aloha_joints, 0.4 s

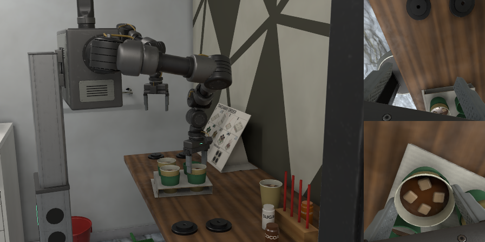R joints 82 7 -119 95 -60 -10 62, 451 -81 98, 0 0 -100, -91 -41 0, 79. L joints 110 50 -119 128 -71 2 39, 416 330 287, 0 0 -100, 81 -59 0, 93. Torso joints 886. Base. Camera -184 -1546 614, 36 91 -20, 93 -37 -1
[1.914, 0.873, -2.080, 2.226, -1.248, 0.032, 0.675, 0.85, 1.429, 0.128, -2.085, 1.650, -1.050, -0.181, 1.088, 0.72, 0.886, 0.000, 0.000, 0.000]

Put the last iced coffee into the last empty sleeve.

[1.914, 0.873, -2.080, 2.226, -1.248, 0.032, 0.675, 0.85, 1.439, 0.132, -2.079, 1.665, -1.058, -0.177, 1.098, 0.84, 0.886, 0.000, 0.000, 0.000]
